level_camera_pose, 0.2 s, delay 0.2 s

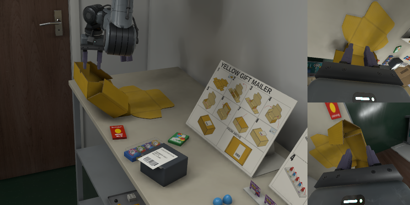R -223 630 1615, -7 100 0, -98 -7 -20, 44. L -100 703 1902, 14 94 -31, 66 -32 -68, 35. Base. Camera 863, 2 44 90, 100 -4 0
R444657654493600500402493480044 L475676725514594469566468432035 B500500500

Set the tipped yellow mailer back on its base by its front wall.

R436659655495600498408494461044 L475676726514594469565468432035
